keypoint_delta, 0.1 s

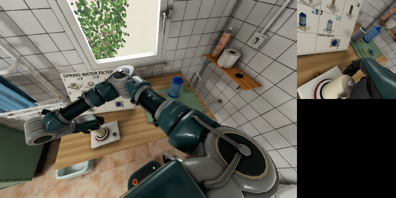R -291 518 199, 1 100 -1, 68 0 73, 56, tips 15 11 124, 24 82 126, 7 82 126, -10 41 59, -22 40 54. Base. Head -31 53. Camera 658, 0 80 60, 100 0 0

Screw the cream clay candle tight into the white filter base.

R500500500501500494499500507t500499500i500501500m499500500r500499505l500499504 B500500500
